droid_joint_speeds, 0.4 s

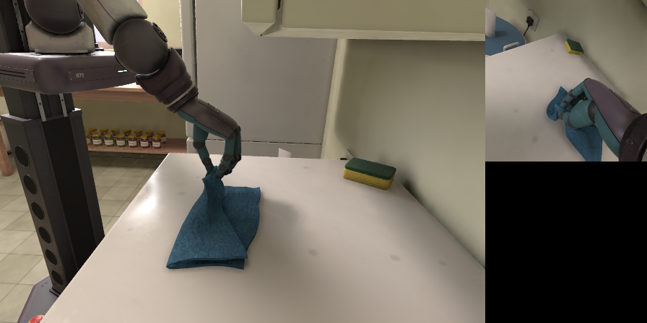R joints 45 54 34 105 33 10 -95, 544 -53 909, 0 0 -100, 81 59 -1, 2, tips 16 36 124, 21 53 125, 3 53 126, -13 48 122, -27 49 109. Torso joints 774. Camera 814 -469 1135, -42 82 -39, 88 47 3

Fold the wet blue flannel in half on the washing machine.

[0.06, -0.23, -0.02, 0.06, -0.01, 0.18, 0.08, 1.00, 0.000, 0.000, 0.000, 0.000, 0.000, 0.000, -0.001, -0.002, -0.001, 0.000, 0.000, 0.000, 0.000, 0.000, 0.000, 0.000]
